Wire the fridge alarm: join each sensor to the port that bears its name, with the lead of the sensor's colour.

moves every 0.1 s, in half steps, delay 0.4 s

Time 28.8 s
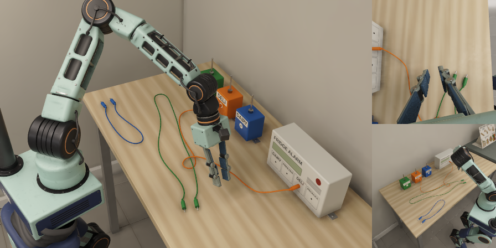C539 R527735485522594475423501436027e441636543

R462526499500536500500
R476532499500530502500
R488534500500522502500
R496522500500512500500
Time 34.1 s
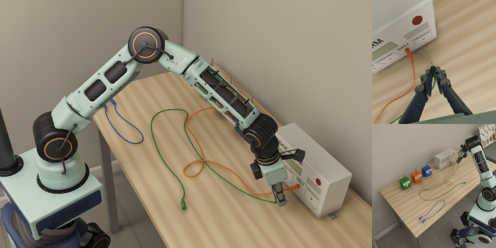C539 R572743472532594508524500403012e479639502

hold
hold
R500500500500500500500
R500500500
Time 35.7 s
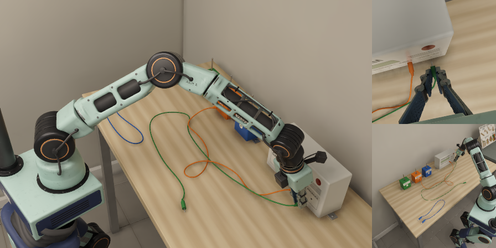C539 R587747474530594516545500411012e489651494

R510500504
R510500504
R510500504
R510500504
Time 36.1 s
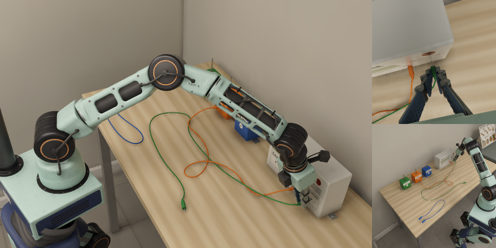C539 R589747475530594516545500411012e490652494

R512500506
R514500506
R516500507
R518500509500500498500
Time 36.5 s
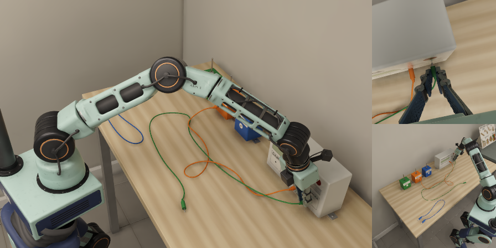C539 R590747476530594516546501411012e491654494

R518500509
R518500509
R520500511
R522500511
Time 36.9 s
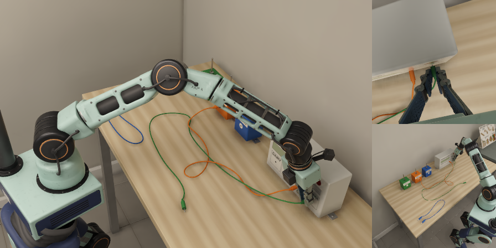C539 R592747477529594516546501411012e492656494

hold
hold
R508500504
R498500500e490482510
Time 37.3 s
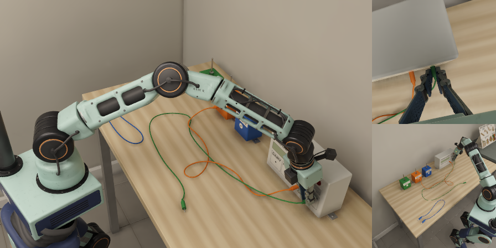C539 R592747477528595515546501411012e493657493

R496498498
R498498500
R498498500
hold
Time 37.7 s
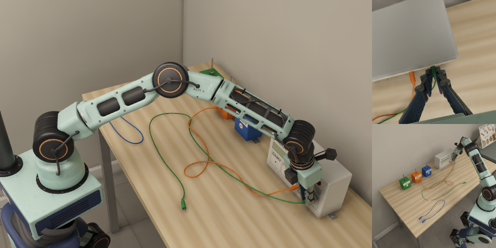C539 R592747477529594515546500411012e492656494

R498498500500500500515
hold
hold
hold
hold
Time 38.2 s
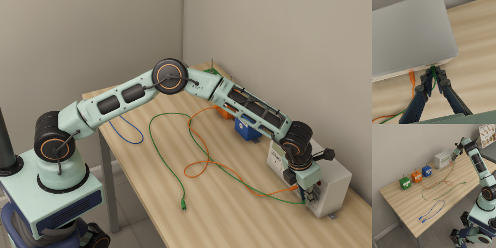C539 R592747477530594516546500411012e492655495

hold
R484480493
R466460487500504500500
R448454488500516500500
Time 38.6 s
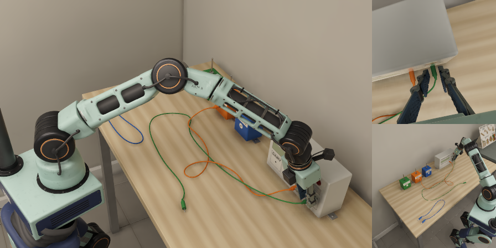C539 R592747477530594516546500411027e492655495

R436464492500528500500
R434474498500534502500
R438480500500536502500
R440488502500536502500
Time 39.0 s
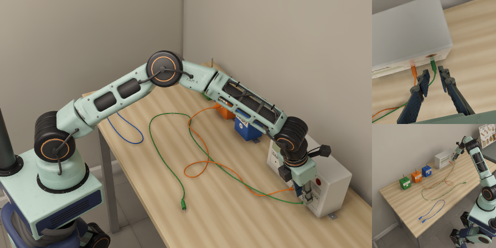C539 R587742475531594515543500410027e489650495

R440490504498536502500e452470546
R440492504498536502500e454476549
R440496506500536500500
R440498506500536500500
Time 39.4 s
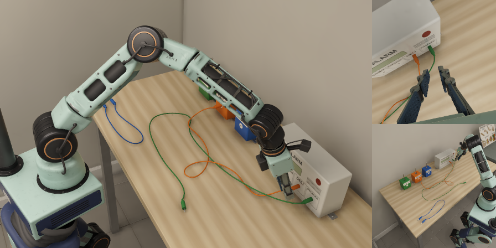C539 R573736474534594507519501402027e477637503

R442498506500536502500
R442500508500536502500
R442500508500536502500
R440500508500536502500
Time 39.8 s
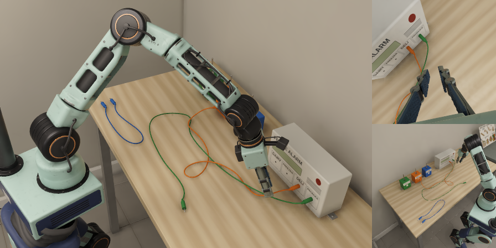C539 R559735475535594497491501400027e466630512

R440500508498536502500e460508553
R440502506498536502500e460512555
R442502508500536502500e462514551
R442500506500536502500e462516549
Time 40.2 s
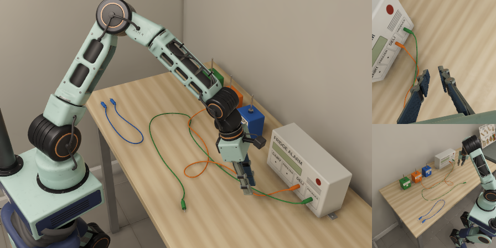C539 R546734477532594488464501407027e456627520

R442500506500536502500e462520549
R442502506500534500500e464524547
R442504506500536502500e464526547
R442504508498536502500e466528547
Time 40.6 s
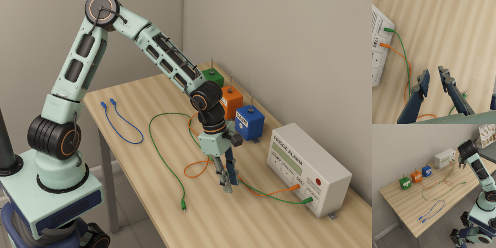C539 R533734478528594480440500420027e447628531

R442506508498536502500e468530545
R442510506500536500500e471532541
R444512504500536500500
R446520504500536502500
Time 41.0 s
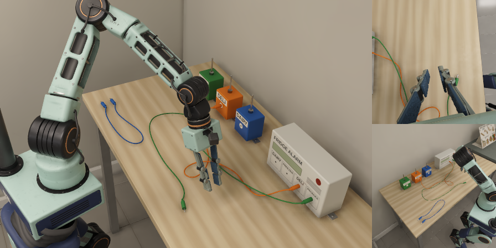C539 R520735480521594473420500440027e438633541

R452528504500534502500
R468534503500528502500
R484534501500520500500
R494524500500512500500
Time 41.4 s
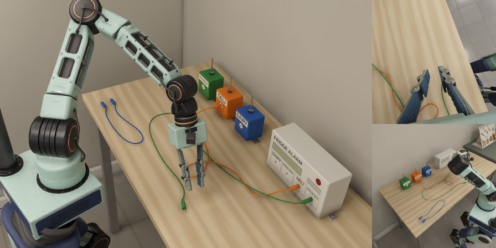C539 R507737481513594468407501464027e431640550

hold
hold
R500500500
R500504500
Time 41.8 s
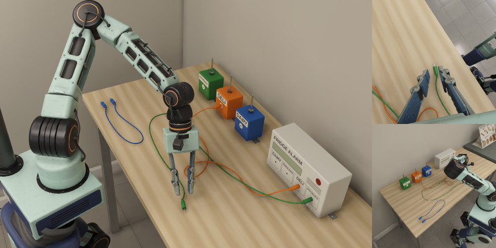C539 R501744482506594466402500482027e431647555

R500518500
R500532500
R500542500
R500544500
R500538500e518518505
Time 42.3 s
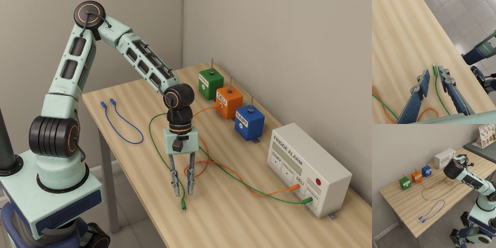C539 R501745482506594466402500483027e432647556

R500526500502500500500
R500514502
hold
R500500500500500500500
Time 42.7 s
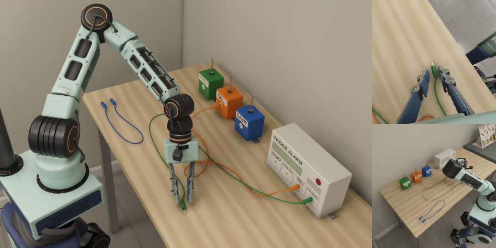C539 R501754482506594466401500483027e436650556

R500500500500500500473
hold
hold
hold
hold
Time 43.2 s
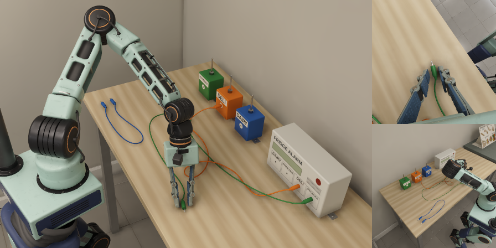C539 R501757482506594467401500483027e438651556

hold
hold
hold
R500472502500496500500
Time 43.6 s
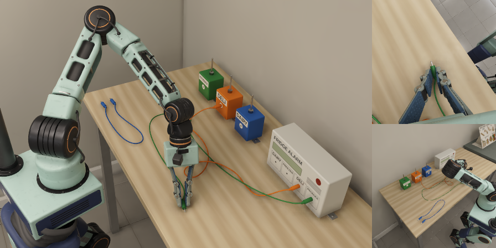C539 R501757482506594467401500483012e438651556

R500444510500488500500
R495432538500478500500
R494438564498470502500
R493452586498466502500
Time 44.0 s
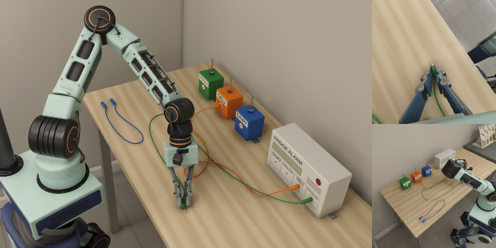C539 R501756482506594467402500483012e438651556

R493470596500464500500e414494501
R491486600500464500500
R493494604500462500500
R493498602502462502500
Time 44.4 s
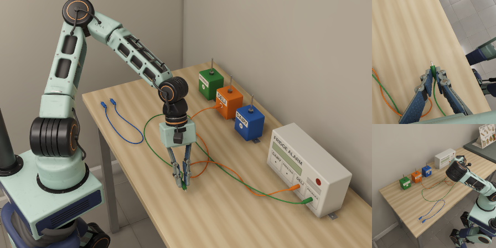C539 R500742492512594468406500465012e424644555

R493500602502464502500
R493500602502464500500
R493500600502464500500e464500491
R493500602502462500500e470500493
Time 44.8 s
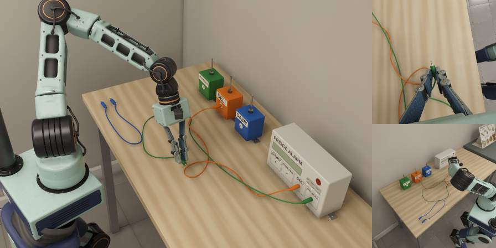C539 R498739514521594472420500440012e406644555

R495500598502464500500e478498493
R495500600502464500500
R493500602502462500500
R493500602502462500500
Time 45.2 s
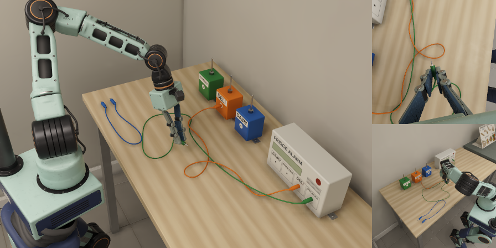C539 R496739537527594479440499420012e396643553

R493500602502464500500
R495500600500464500500
R495500600500462500500e508504506
R495500602502462500500e512506508
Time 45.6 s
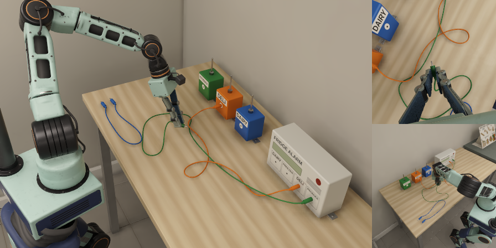C539 R495739562532594489468500405012e392643552

R495500600502464500500e518506509
R499502602502462500500e524508511
R505504600502462500500e532512515
R513508598502464500500e541516519
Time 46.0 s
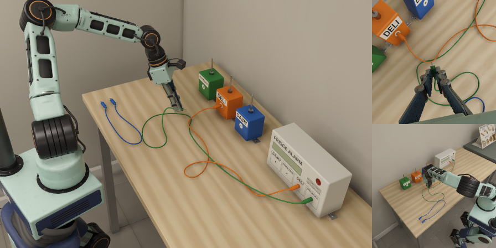C539 R493739584534594498495499400012e393645554

R521512593502464500500e549520522
R533520585502466500500e559526524
R544526571504470500500e565530522
R544524548504480500500
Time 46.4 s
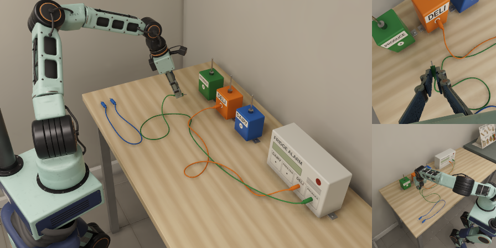C539 R494740604533594506520499402012e398647556

R537520525502488500500
R522512511
R508504502
hold
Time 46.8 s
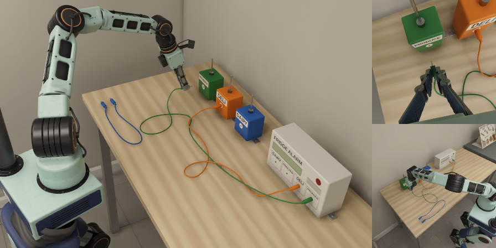C539 R502745622530594514544500410012e413655562

hold
hold
R504500498
R510500496
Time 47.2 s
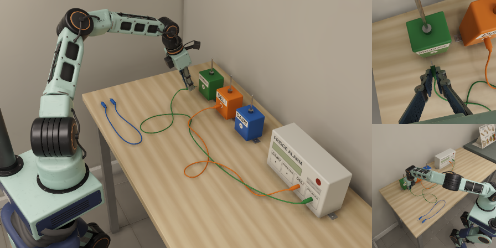C539 R505747624530594515546500411012e416656563

R512500496
R510500496
R508502496
R510502496
R510500498
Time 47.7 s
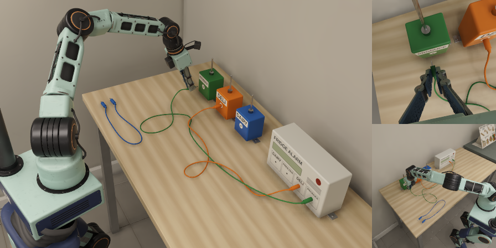C539 R506747623530594515546500411012e417656563

R510500500
R510500500
R510500502
R510500506
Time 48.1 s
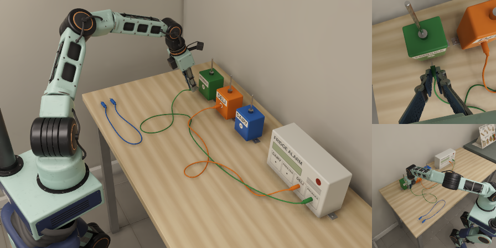C539 R508747623530594515545500411012e419656563

R510500506
R510500504
R512498504
R512498504
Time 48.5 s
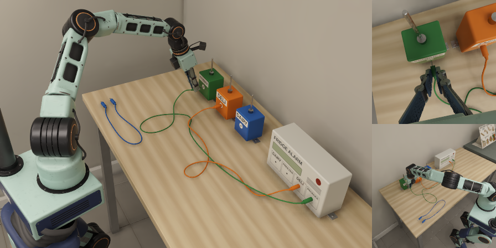C539 R510747623530594515545500411012e421657563

R514498504
R516498505
R516498507
R518498507
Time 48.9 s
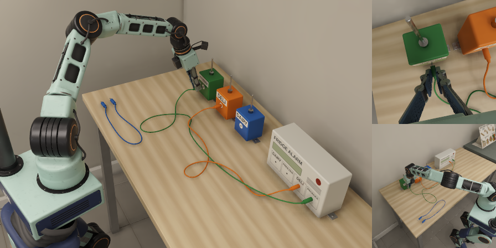C539 R512747624529594515546500411012e423659564

R522498509
R524498509
R522498509
R522498509
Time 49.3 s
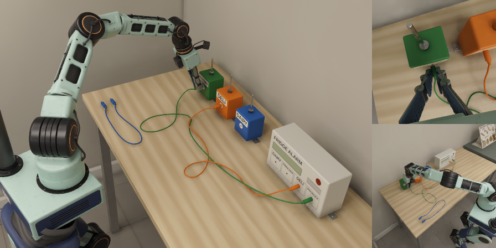C539 R513747625528595515546500411012e425660564

hold
hold
R510498502
R498498496
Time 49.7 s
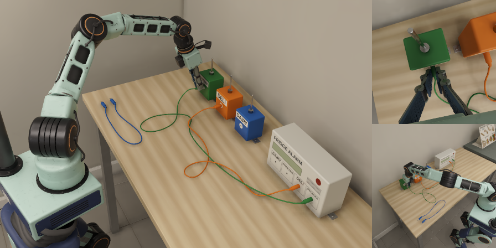C539 R514747625527595514546500411012e427661564

R496498496
hold
hold
R500498500500500500500
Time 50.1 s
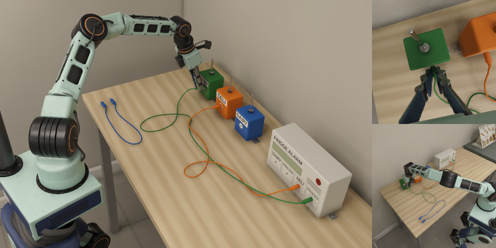C539 R514747625528595514546500411012e426661564

hold
hold
hold
R498500500500500500515
hold
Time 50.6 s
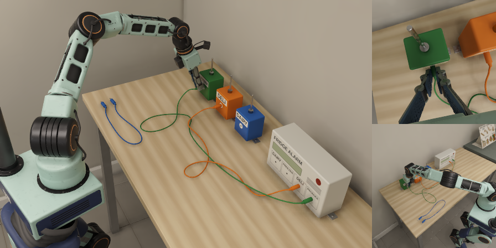C539 R514747625530594516546500411012e425659564

hold
hold
hold
hold
hold
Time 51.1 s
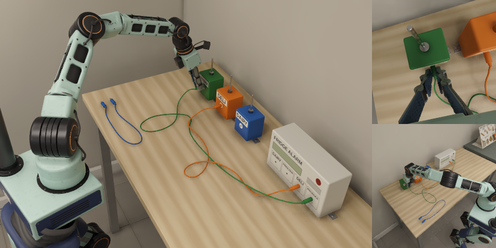C539 R514747625530594516546500411023e425659564

hold
hold
hold
R502500498
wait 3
R482478493
R464460485500496500500
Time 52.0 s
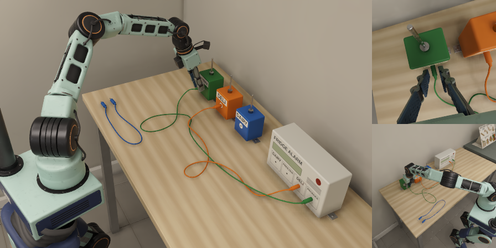C539 R514747625530594516546500411027e425659564

R447454480500486500500
R441464480500474500500
R441472484500468500500
R440480486498466500500
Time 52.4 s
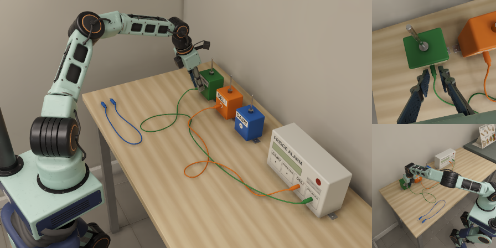C539 R511744624529594516546501411027e421655562

R442488490498466500500e477460467
R442490490498464500500e481462467
R440492490500464502500e487460464
R440496490500464502500
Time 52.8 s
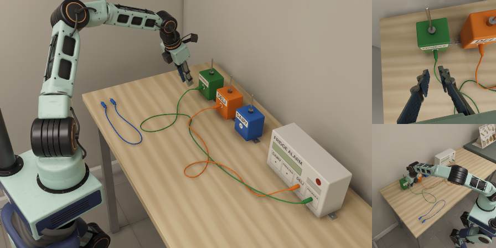C539 R500737620527594521561501420027e415644555

R442498492498466500500
R440498492498466500500
R440498492500464502500
R442500492500464502500
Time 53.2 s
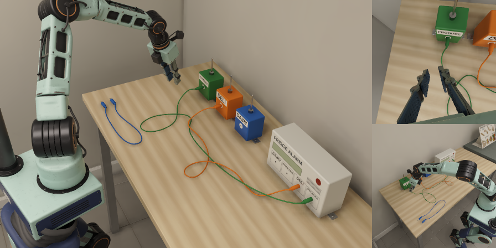C539 R487735618520594528580500440027e410634547

R442500492500466500500
R440500494500466500500
R438500492500464502500
R442500492500464502500
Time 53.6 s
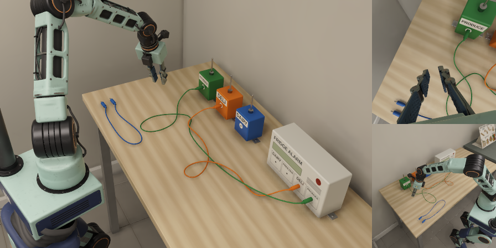C539 R474735616513594532593500463027e410627540

R442500494500466500500
R442502494498466500500e494492486
R440504492498464502500e496494490
R440506492500464502500
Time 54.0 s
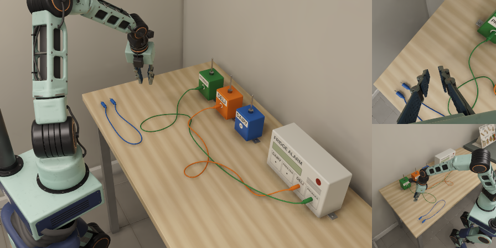C539 R459734614502594534600500493027e411621532

R442508494500466500500
R444512494500466500500
R444520494500464502500
R452526494500466502500
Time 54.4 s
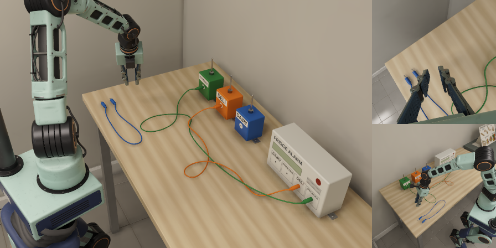C539 R446735612493594533598500520027e410619528

R468534497500472500500
R484536499500480500500
R494524500
hold
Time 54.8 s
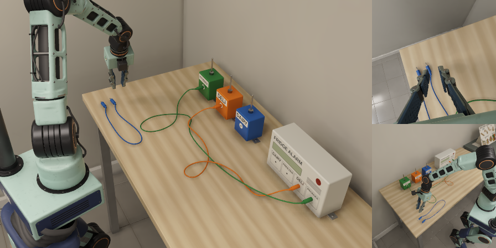C539 R434739611485594531589500545027e411620529

R500500500500500500500
hold
R502500500
hold
